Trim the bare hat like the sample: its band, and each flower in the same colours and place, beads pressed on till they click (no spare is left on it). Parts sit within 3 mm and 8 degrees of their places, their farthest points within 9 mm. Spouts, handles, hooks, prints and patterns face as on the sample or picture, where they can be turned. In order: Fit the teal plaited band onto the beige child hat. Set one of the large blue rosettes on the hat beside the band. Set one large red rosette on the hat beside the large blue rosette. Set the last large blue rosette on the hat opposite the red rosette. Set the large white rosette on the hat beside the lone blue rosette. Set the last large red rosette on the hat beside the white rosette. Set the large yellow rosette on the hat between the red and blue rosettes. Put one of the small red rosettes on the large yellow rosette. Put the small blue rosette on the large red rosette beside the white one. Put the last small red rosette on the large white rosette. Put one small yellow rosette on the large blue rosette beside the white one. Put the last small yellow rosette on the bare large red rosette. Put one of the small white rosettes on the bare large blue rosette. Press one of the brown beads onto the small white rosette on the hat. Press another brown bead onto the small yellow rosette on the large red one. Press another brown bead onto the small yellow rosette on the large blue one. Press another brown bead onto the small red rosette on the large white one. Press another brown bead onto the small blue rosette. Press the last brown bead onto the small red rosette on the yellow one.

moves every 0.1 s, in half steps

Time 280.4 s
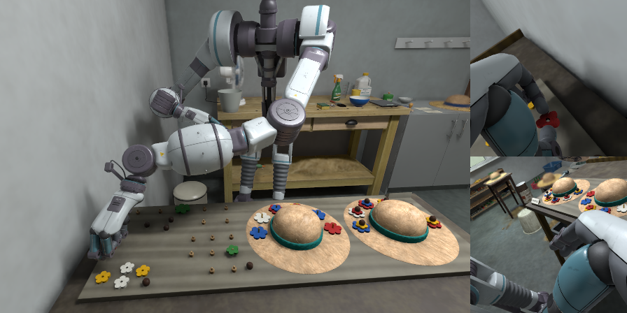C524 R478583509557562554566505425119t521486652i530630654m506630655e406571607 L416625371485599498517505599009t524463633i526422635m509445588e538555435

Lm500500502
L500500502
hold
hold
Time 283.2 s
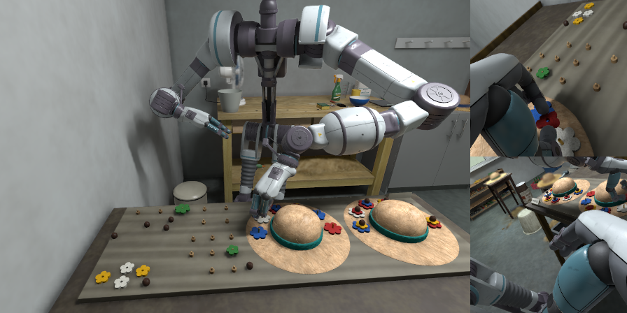C524 R478583509557562554566505425119t521486652i530630654m506630655e407571607 L521620403485599502551506586009t524463633i526422635m509446587e654545442

L527506508m500500502
hold
Lt500501500m500500502
hold
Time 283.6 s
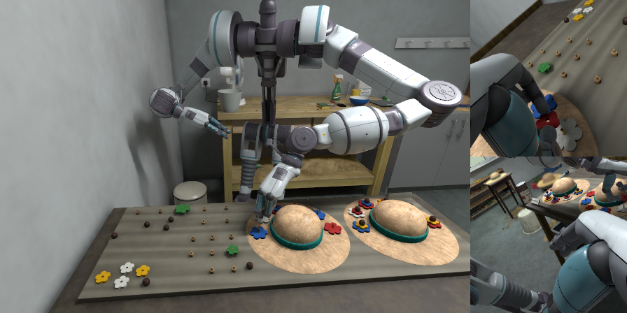C524 R478583509557562554566505425119t521486652i530630654m506630655e406571607 L522620404485599502551505586010t524464633i526421635m509446589e657543443

L500500500
L500500502
L499504510509502507500t500499500
L495508518517502515500i500501500m500500499
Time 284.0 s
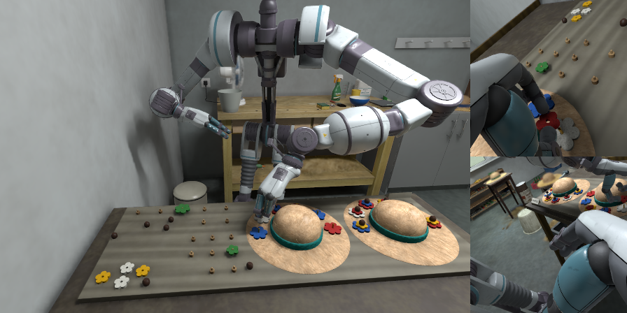C524 R478583509557562554566505425119t521486652i530630654m506630655e406571607 L522620405483598506552504586010t524464633i526421635m509446590e657543443

L497514516519502517500m500500498
L497516512517502515500
L498518504511502509500m500500498
L498516500m500500499
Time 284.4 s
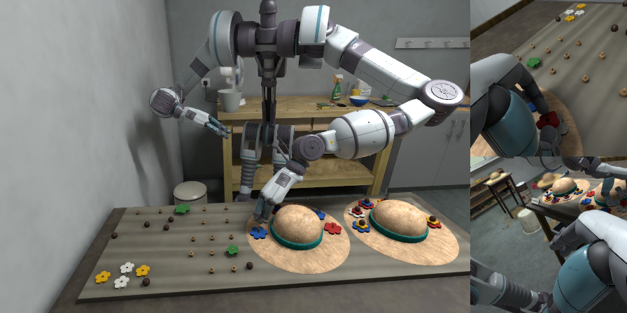C524 R478583509557562554566505425119t521486652i530630654m506630655e406571607 L521623408475596516552500585009t524463633i526422635m509446588e659543445

L500514498
L500510500m500500501
Li500499500m500500502
hold
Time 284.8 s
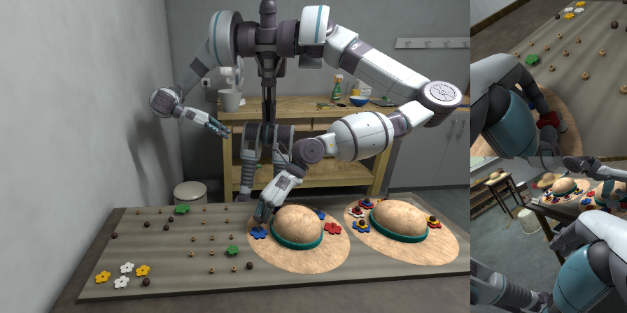C524 R478583509557562554566505425119t521486652i530630654m506630655e406571607 L521625408475595516553500585009t524463633i526422635m509446588e659544445

Lt500501500
Lm500500501
hold
Lt500502500i500498500m500500501
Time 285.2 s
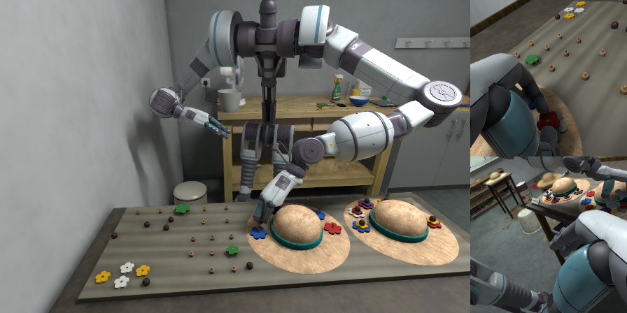C524 R478583509557562554566505425119t521486652i530630654m506630655e406571607 L521625408474595516553500585010t524464633i526421635m509446590e659544445

L500500502t500504500i499495500m500500502
Lt500506500i499493500m500500503
hold
hold
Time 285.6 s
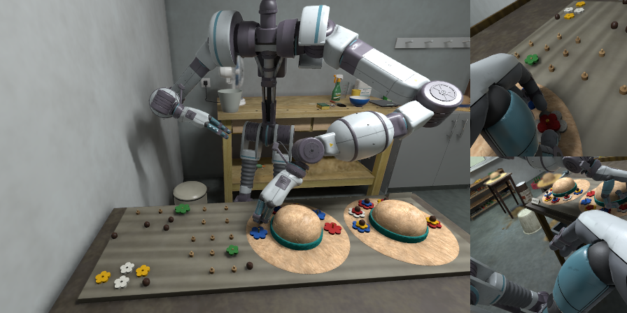C524 R478583509557562554566505425119t521486652i530630654m506630655e406571607 L521625408474595516553500585019t524470633i525414635m509446593e659544445

hold
hold
L502482500
L498466498500498500500
